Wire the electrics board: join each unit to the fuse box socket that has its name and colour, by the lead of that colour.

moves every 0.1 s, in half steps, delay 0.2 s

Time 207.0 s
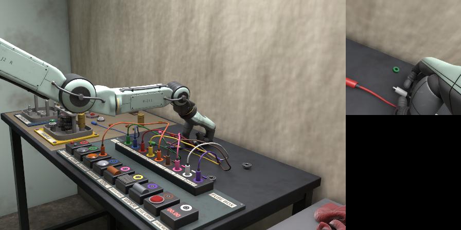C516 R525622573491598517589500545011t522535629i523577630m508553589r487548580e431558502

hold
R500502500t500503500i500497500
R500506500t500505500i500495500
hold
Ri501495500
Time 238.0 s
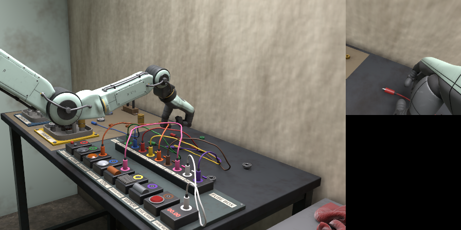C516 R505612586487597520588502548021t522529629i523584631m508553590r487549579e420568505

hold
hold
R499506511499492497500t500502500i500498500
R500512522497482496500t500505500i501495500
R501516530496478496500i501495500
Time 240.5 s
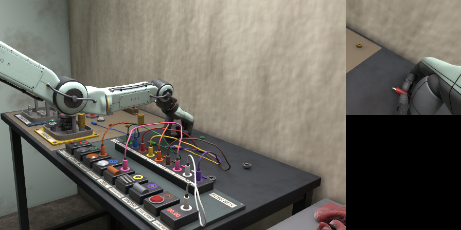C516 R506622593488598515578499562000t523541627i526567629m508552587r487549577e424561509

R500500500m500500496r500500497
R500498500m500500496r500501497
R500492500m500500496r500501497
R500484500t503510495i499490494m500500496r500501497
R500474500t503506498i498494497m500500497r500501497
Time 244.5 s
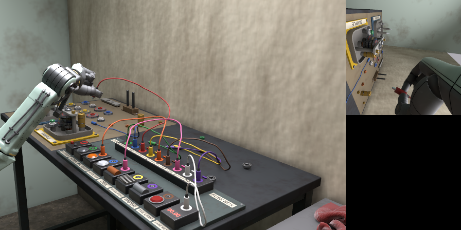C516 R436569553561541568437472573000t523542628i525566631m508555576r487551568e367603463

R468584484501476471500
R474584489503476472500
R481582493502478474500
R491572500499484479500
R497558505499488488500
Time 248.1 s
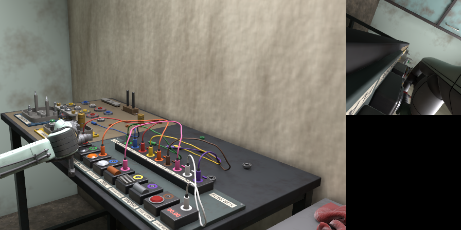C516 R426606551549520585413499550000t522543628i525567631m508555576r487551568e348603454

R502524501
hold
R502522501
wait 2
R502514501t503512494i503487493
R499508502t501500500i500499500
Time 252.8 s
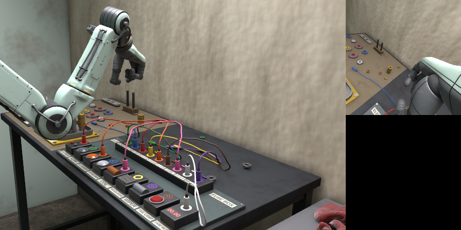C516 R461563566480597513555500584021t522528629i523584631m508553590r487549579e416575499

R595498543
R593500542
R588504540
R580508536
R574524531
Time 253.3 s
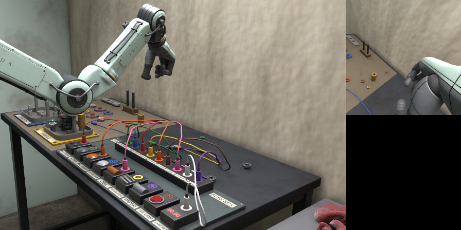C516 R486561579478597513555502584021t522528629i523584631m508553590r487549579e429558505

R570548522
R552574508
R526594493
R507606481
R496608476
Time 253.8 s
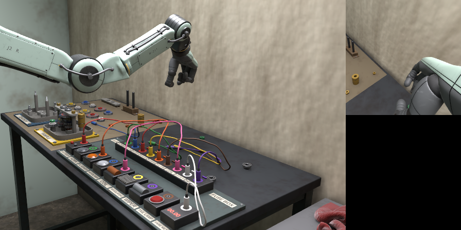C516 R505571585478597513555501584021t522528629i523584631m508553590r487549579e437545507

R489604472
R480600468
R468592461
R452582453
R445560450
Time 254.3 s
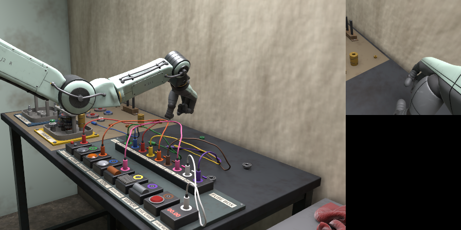C516 R504599579479597514555500584021t522528629i523584631m508553590r487549579e430561500

R442542451
R458524468
R482510487
R498500499
hold
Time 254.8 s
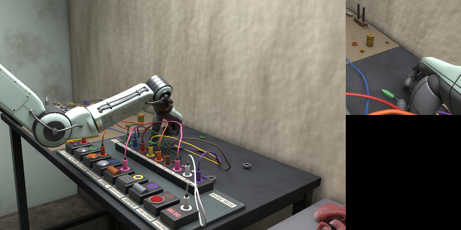C516 R491615567480597514555499583021t522528629i523584631m508553590r487549579e416580490

hold
R496500503498500499500i500499500
R488510514497504496500t500504500i500496500
R480522526496506494500t500505500i501495500
R480532521494506495500i501495500
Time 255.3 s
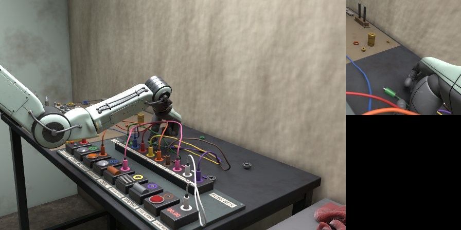C516 R490615567480597513555500584021t522528629i523584631m508553590r487549579e416580490

R488532514496506496500i501496500
R500520513499506497500t500501500i500497500
R508506515499508497500t500502500
R514500516499512497500t500500499
R514500516499516497500t500502499i500496499m500500499r500500499
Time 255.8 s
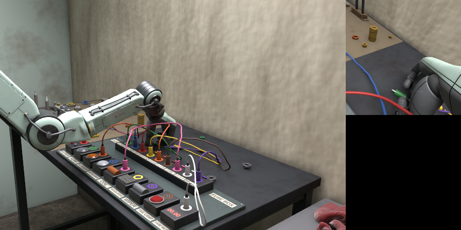C516 R487622572484598511560501580013t523533629i524577631m508553590r487549579e411582492

R505500507500510500500t499500500i499500500m500499500r500500501
R496500496t500501500i500499500r500500501
R496500494502500501500t500501500i500502500m500500501r500500501
Rt500501500
hold
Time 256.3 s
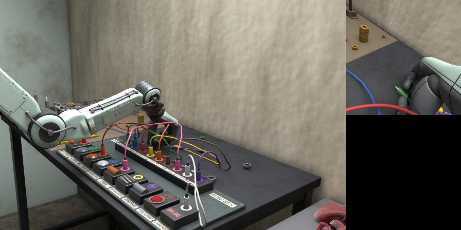C516 R489622574486598512567501575010t522535629i524576631m508552589r487548580e411582494

hold
hold
R501502498t500503500i500497500
R501506498t500505500i500495500
R501506498t500504500
Ri501495500
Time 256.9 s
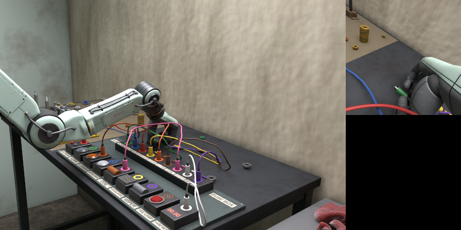C516 R489622574486598512567500575009t522537628i524576630m508553590r487549580e411582494

Ri501496500
Rt500496500i500500501
Rt500504498i500495497m500500498r500500498
Rt501510496i502489495m500499496r500500496
Rt502516493i503485492
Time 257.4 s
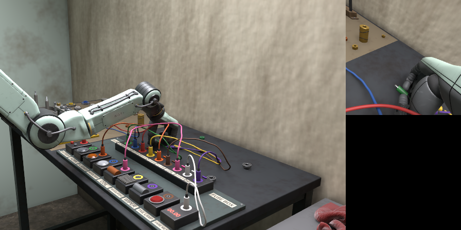C516 R489622574486598512567500575003t523540628i525570630m508553590r487549580e411582494

Rm500500496r500500496
R500502500t502514494i502487493m500500496r500500497
R500500500m500500496r500500497
R500498500t502514494m500500496r500500497
R500496500i503487493m500500496r500501497
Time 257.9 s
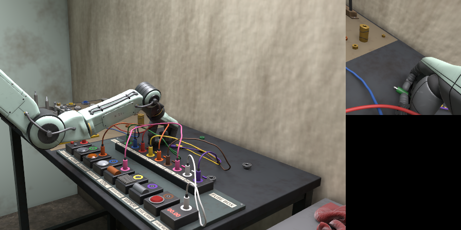C516 R489622574486598512567500575000t522542627i525567629m508552584r487549574e411582494

R500490500t502511496i502490495m500500496r500501497
R500484500t502506498i499493497m500500496r500501497
R500476500i497494498m500501497r500501497
R500470500i500493497
R500480500t502507497m500502499r500502498
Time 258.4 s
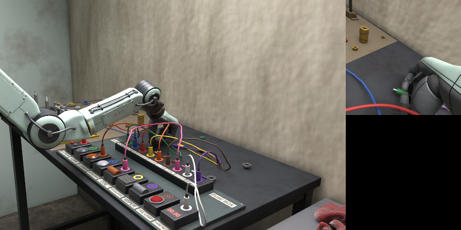C516 R489620574486598512567500575000t520543628i526567630m508552578r487550570e411582494

hold
R499500502
hold
hold
hold
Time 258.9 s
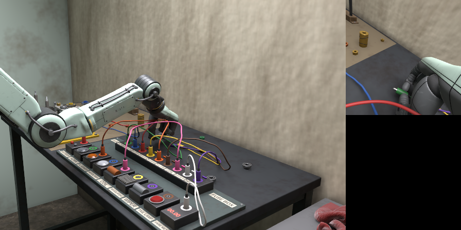C516 R489617574486598512567500575000t521542628i525567631m508554576r487552567e412581494

R500474500502494492500
R498448499502488483500
R493430496503484477500
R489422495503480472500t502508497i501492496
R487418494504480470500t503510496i502490495
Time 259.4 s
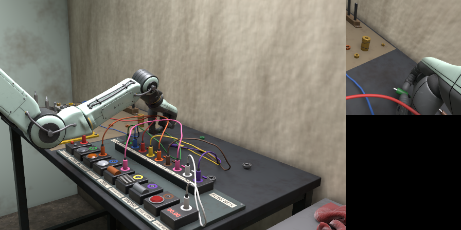C516 R489609574493599513562494578000t521542628i525567631m508554576r487552567e411582494

R484418492505480473500t503512495i502489494
R482416491503478472500t503513494i503487493
R483416489503478472500t503515493i503486492
R483418489503478472500t503516492i503484490
R479420487503478472500
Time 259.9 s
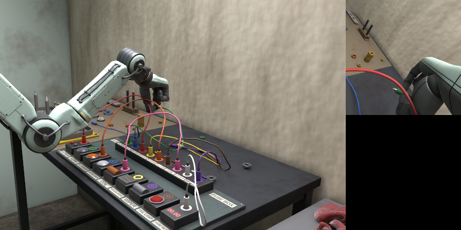C516 R486586572519597518541476588000t522543628i527567631m508554576r487552567e408584492

R473424482503480472500i503484490
R467428477505480471500
R458438468505478471500
R450450461503478472500
R444466456503480472500
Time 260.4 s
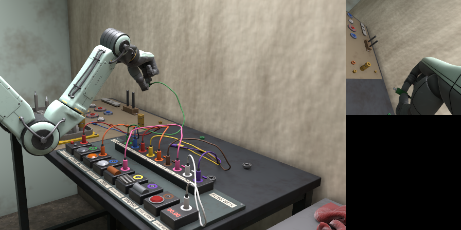C516 R480564567541587527514465593000t522543628i525567631m508554576r487552567e408585491

R438480451503480472500
R437490448503478472500
R437498448503478472500
R437508448503478472500
R437520448503478472500
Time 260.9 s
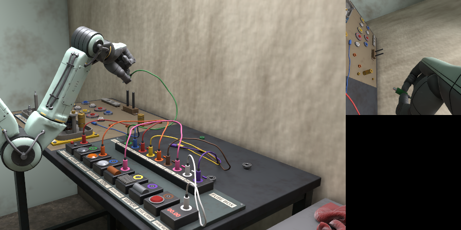C516 R464556555557572540484462591000t522543628i525567631m508554576r487552567e399593481

R441534452505480473500
R447546458505480473500
R454558466503478472500
R463566472503478472500
R468574475503480472500
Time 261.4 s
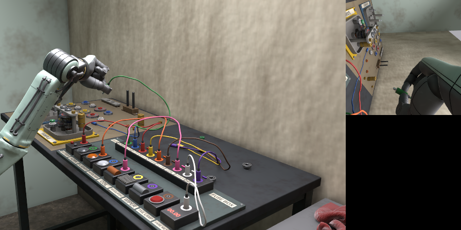C516 R448563542565553555456467584000t522543628i525567631m508554576r487552567e376602466

R472576479504480470500t502515493i503486491
R474576485504478470500t502510495i502489494m500500499
R478578487503478472500t502508497i502492496
R484580492503480472500
R488578496503480472500t501508497
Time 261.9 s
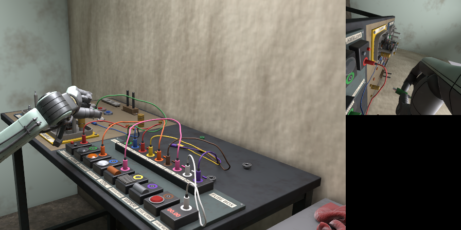C516 R439582537564532570433480571000t522543628i524567631m508554575r487552567e352604457

R496570500500484478500m500500501
R501556503500492487500t501509496i501491495
R501532503499496493500t502510495i501489494
R499510502t502509496i501490495
Rt502508496i501492495
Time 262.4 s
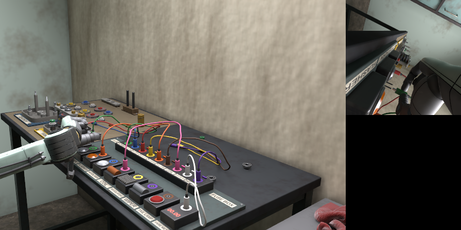C516 R437600537559518579421493561000t522543629i525567631m508554576r487552567e346603456

R500498500499500502500
R500500500
hold
hold
hold
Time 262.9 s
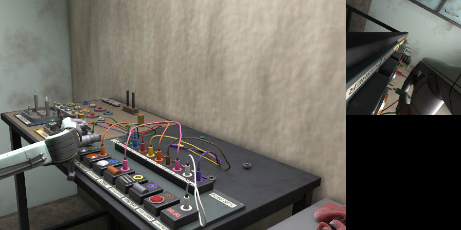C516 R437600537559518579421493561000t522542628i524567631m508554576r487552567e346603456

hold
hold
R500512500492500494500t502509496i502490495
R500524500487500491500t502512495i503488494
R498520499490500493500i503488493
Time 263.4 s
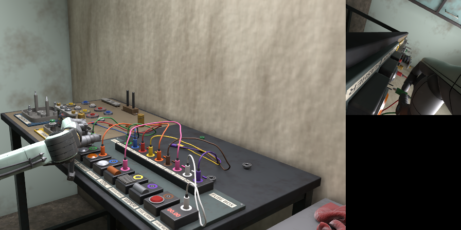C516 R437601537559519579421494561000t522542628i524567631m508554576r487552567e346603456

R499512497
R502508496t502512494
R502508496t502513493i499487492
R500508500t503515492i499485490
R498508504t504518490i501483488
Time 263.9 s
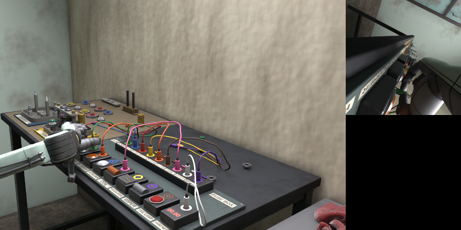C516 R437604537560520578421501561000t521543629i528567632m508554576r487552567e346603455

Rt505520489i503480487
R502510501t506522487i502479485
R502510501t507524485i503477483
R500512500
hold
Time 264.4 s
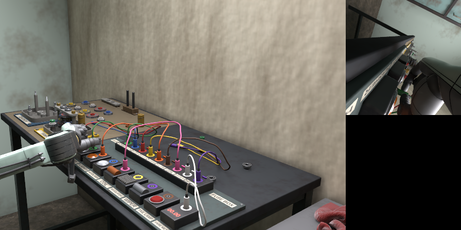C516 R437605537560521577421502561000t519543628i525567632m508554576r487552567e346603455

hold
R501506503t508523486i505478484
R501498503t508521488i504479486
R499482502t508520489i504481487
R500468500t507519490i504482488
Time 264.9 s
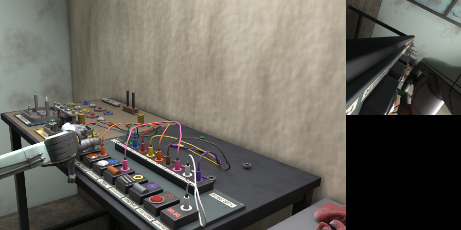C516 R437605537560521577421502561000t519543628i525567632m508554576r487552567e346603455

R500474500t505515492i503485490m500500499
Rt503511494i502489493m500500498r499501499
Rt503508496i502492495
Rm499500500
Rt502509496m500500501r500499501
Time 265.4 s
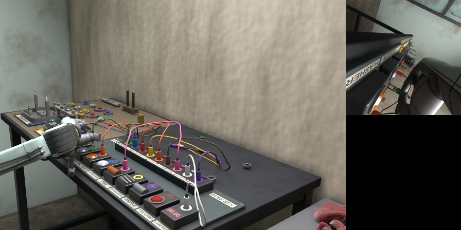C516 R437600537560521577421501561000t523542629i524567632m508554574r486553566e347603456

hold
R499502497t502510496i501491495
R500512496496500498500t502512494i502489493m500500501
R500522496496500496500
R499520497497500496500i502488493
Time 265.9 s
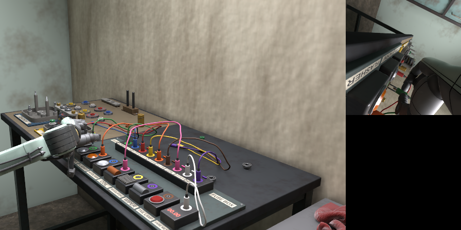C516 R437601537560521577421502561000t523542629i525567631m508554575r486552567e346603456

R499514497498500499500
R500508496
R500506496
R497506501t503515493i503486492
R497506505t504517491i504484490
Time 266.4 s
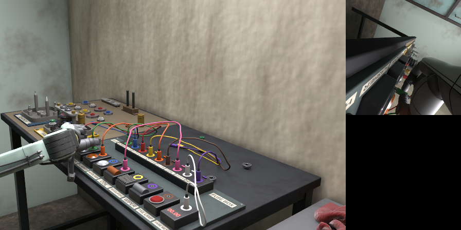C516 R437605536560521577421504561000t522542629i525567632m508554576r486552567e345603455

R500506504t505519490i504482488
R504508502t506521488i505480486
R502510501t506524486i505478484
R500514500i506477483
Rt506524485
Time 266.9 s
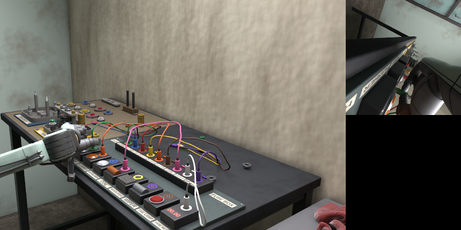C516 R437605536560521577421505561000t521543629i524567632m508554576r486552567e345603455

Rt507524486
hold
hold
R502506501t507522488i505479485
R502498501t507520489i505480486
R502482501t506519490i504481488
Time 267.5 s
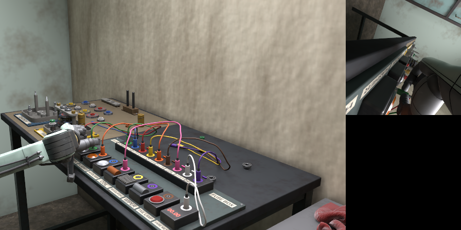C516 R436605536560521577421505561000t520543628i524567632m508554576r486552567e345603455

R502468501t505518490i504482488
R500474500t504515493i503485491m500500499
Rt503510495i502489493m500500498r500501499
Rt503508497i501491495m500500499
hold
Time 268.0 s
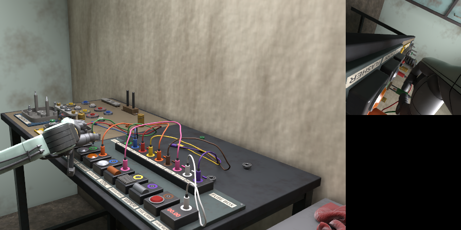C516 R437600536560522577421504561000t522543629i525567632m508554576r486552567e346603456

Ri502492495m500500501r500499500
hold
hold
hold
hold
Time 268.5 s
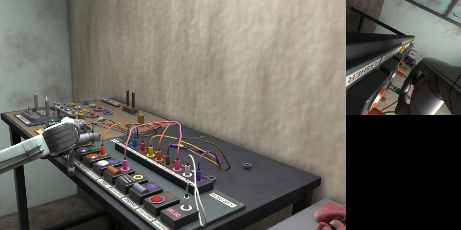C516 R437600536560522577421504561000t523542629i525567632m508554575r486552566e346603456

hold
R499502502
R501512507t502512494i502489494r500500501
R501524512i502488493
R503522508
R501514503t502512494
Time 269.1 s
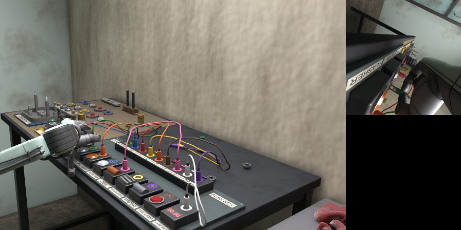C516 R437602537560522577421504561000t523543629i526567632m508554575r486552567e346603455

R501506498
R500506496t503513493i501487492
R498506499t504516491i502485490
R496506503t504518490i503483489
R498506504t504521488i504481487
